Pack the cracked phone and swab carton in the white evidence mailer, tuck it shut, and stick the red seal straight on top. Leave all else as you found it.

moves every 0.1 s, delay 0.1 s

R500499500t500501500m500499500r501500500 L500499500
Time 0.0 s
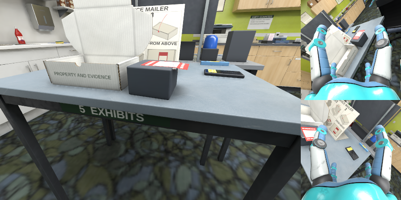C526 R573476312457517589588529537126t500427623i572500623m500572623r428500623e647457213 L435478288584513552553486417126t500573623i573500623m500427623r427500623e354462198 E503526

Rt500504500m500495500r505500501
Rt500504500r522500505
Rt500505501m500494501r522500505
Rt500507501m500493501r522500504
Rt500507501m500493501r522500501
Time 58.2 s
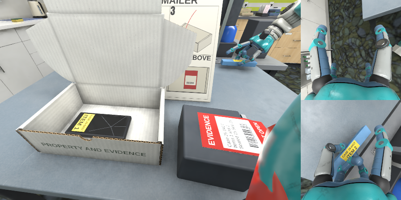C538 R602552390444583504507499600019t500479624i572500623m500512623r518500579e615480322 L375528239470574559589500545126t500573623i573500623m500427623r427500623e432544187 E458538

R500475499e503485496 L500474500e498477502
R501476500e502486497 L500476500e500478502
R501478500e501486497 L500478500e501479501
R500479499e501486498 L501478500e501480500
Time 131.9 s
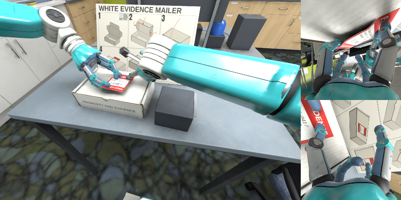C546 R497564350486563576595485529126t500425622i572500623m500573623r517500579e557519262 L469561328567564463519534592091t500581619i528500625m500477623r474500622e390500296 E514546

R506513502t500516507 Lt500482509i498500502
R507514504t500514506 L498503498t500489505i499500500
R508515507t500508503 L497503496t500502499i500500499
Rt500498499 L498503496t500510493
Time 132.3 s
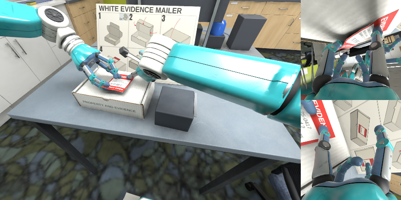C546 R497564350485563576594486530126t500427624i572500623m500573623r517500579e558519262 L468561328567565463518534592079t500569626i526500627m500477623r473500622e390500296 E514546

Rt500493496 Lt500505495i501500499
Rt500492494 Lt500504494
Rt500493494 Lt500512492
Rt500496496 Lt500520489
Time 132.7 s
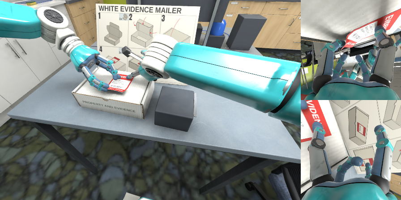C546 R499565351486564576594486530126t500418619i572500623m500573623r517500579e558518262 L468561327567564462519534592082t500572621i527500626m500477623r473500622e389500295 E514546

Rt500500499 Lt500510497
Rt500504504 Lt500497504
Rt500515509 Lt500485509
Rt500515509 Lt500485509
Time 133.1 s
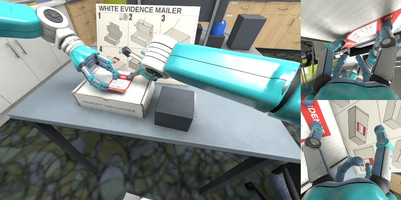C546 R499565351486564576594486529126t500419619i572500623m500573623r517500579e557518262 L468561327567565463518534592092t500583618i527500626m500477623r473500622e389500295 E514546

Rt500518509 Lt500483509
Rt500519508 Lt500486506
R499500502500500500500t500513506 L499500502500500500500t500495502
Rt500508503 Lt500510495
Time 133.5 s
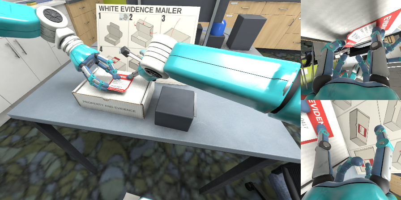C546 R497564350484564575594487531126t500427624i572500623m500573623r517500579e558519262 L468561327567565464518533593077t500568627i527500626m500477623r473500622e389500295 E514546

Rt500498497 Lt500519490
R501501499t500495495 Lt500519489
Rt500493493 Lt500517488
Rt500483489 Lt500513490
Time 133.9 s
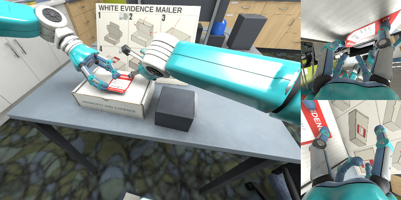C546 R498564351484563576594488531126t500431624i572500623m500573623r517500579e559519261 L467561327567565464518533593093t500584618i527500626m500477623r473500622e389499295 E514546

R502505498500501495500t500479489 L501500498499500500500t500509493
R503512497500502490500t500494499e489496502 L501501493498500501500t500493505
R504514497500502490500t500514509e489495503 L499501491498500501500t500485510
Rt500514510 L497501493t500478514
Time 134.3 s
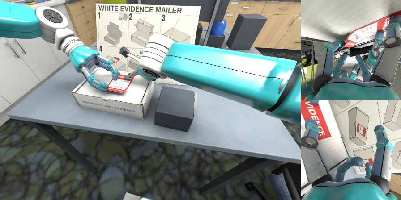C546 R498565351488564576594484529126t500413614i572500623m500573623r517500579e557518262 L468561326567565463518535592103t500593610i527500626m500477623r473500622e388500295 E514546

R506516499500501492500t500515509 L497502495t500482511
Rt500517509 L497503496t500484509
Rt500521510 L497503495t500483508
Rt500522510 L497503494t500491504
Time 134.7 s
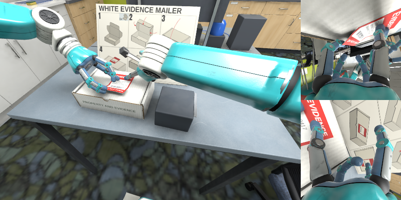C546 R497565350486564576594485530126t500417619i572500623m500573623r517500579e557518263 L467561324567565464518534592083t500574624i527500626m500477623r473500622e387499294 E514546

Rt500523510 L498503496t500504498
Rt500524510 Lt500512493
Rt500524509 L499503500t500507494
Rt500524508 Lt500508493
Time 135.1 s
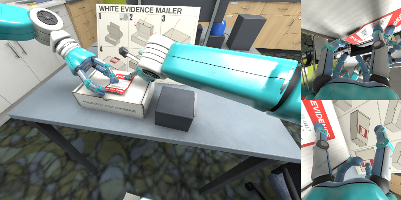C545 R497564350485564576594486530126t500422621i572500623m500573623r517500579e557518263 L467561322567565463518534592082t500572624i527500626m500477623r473500622e386499293 E514546

Rt500516505 Lt500516489
Rt500511502 L494503500t500522487
Rt500512502 L489503494t500510496
Rt500512503 L495503491t500492507
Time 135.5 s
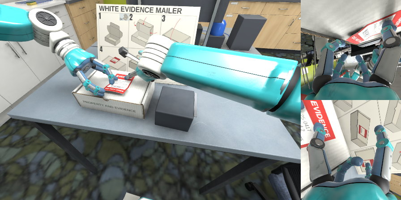C546 R497564350486564576594486530126t500420620i572500623m500573623r517500579e557518263 L466561321567564463519534592098t500588614i527500626m500477623r473500622e385499293 E514546

Rt500514506 L509502492t500486510
Rt500515509 L521503492t500484510
L527503492t500479510
L522504490t500480509e511504507
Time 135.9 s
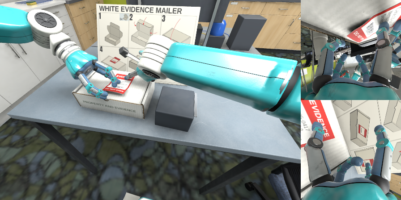C545 R497564351486564576594485530126t500419620i572500623m500573623r517500579e557518263 L470561318567565464517533593089t500579621i527500626m500477623r473500622e384500292 E514546

Rt500522509 L515504487t500487506
Rt500520509 L501504489t500501500
Rt500521509 L486504496t500517491
Rt500521508 L475504503t500513493
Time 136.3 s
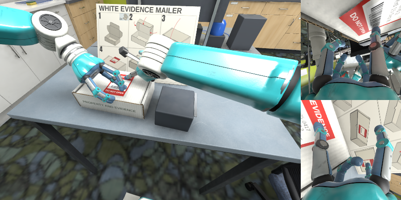C546 R497564350486564576594486530126t500421621i572500623m500573623r517500579e557518263 L474561313567565464518533593079t500569626i527500626m500477623r473500622e385500293 E514546

Rt500517506 L471504507t500507494
Rt500508502 L474504504t500507493
Rt500507501 L477503499t500509493
Rt500511502 L490503494t500513492
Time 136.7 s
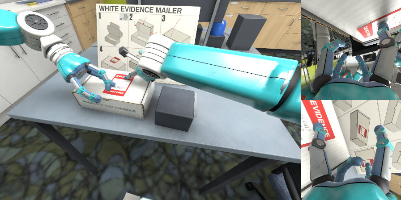C546 R497564350486564576594485530126t500421620i572500623m500573623r517500579e557518263 L465561315567565463519533592088t500579620i527500626m500477623r473500622e380499289 E514546

Rt500514505 L507503492t500502501
Rt500518509 L520502492t500487509e508503506
Rt500515509 L526502493t500486510e512504509
R510516502 L524503492t500481511e512506507
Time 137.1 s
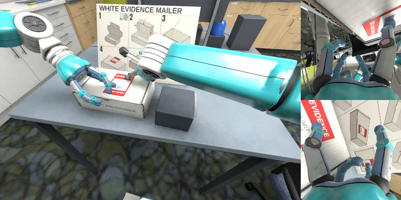C545 R497564351486564576594485529126t500420619i572500623m500573623r517500579e557518263 L468561311567565464518533593093t500584618i527500626m500477623r473500622e380498288 E514546

Rt500516508 L519504488t500479510e509506504
Rt500522509 L506504489t500484507
Rt500522509 L489504495t500492503
Rt500521509 L477503500t500499498
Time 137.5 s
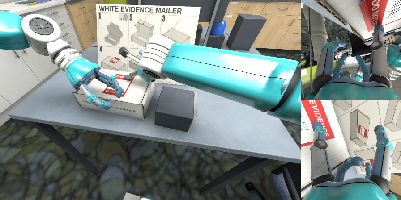C546 R497565350486564576594486530126t500419620i572500623m500573623r517500579e557518263 L474562308567565465517533593083t500573624i527500626m500477623r473500622e382499290 E514546

Rt500523509 L470503502t500505495
Rt500523509 L472503504t500506494
Rt500523507 L477503507t500515490
R510511503500502491500t500521506 L485499511t500518490
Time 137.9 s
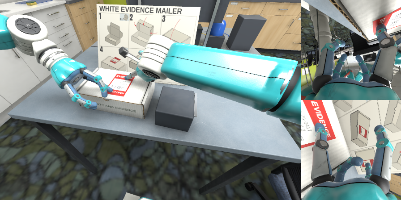C545 R497564350485563576594486530126t500422622i572500623m500573623r517500579e557518263 L463562309567564463519534592086t500576620i527500626m500477623r473500622e377498287 E514546

R507502501500502493500t500517504 L495492515t500505499
R510493496501502494500t500516503 L504489521t500489508
R512487486501501495500t500504500 L508493528t500490507i501500499r500500501e517500517
R517485474501500495500t500490498 L508496531t500493504i502500498r499500501e522502520
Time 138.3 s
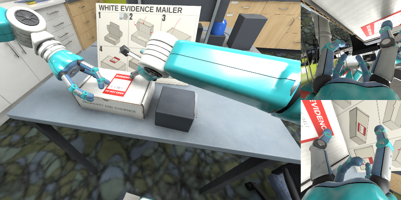C546 R498563349487565575594485530123t500437625i572500623m500573623r517500579e560519261 L461559314567564462518535592093t500584617i527500626m500477623r473500622e378497287 E514546

R526491465501501495500t500491498e537514487 L508497532t500498501i502500498e524504518
R527499468501502495500t500493498 L508498530500500500500e523504516
R520505478t500497499 L507498526
R510509489500500498500 L504498517i501500499
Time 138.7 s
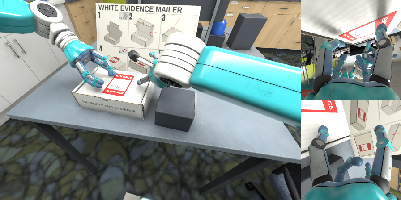C546 R509560335492564576593478528126t500428623i572500623m500573623r517500579e573524257 L465558329566564462518536592086t500577622i529500624m500477623r472500623e387497294 E514546

R504511495 L501499506
R502511498
R502514498t500497499
R503518498t500494498
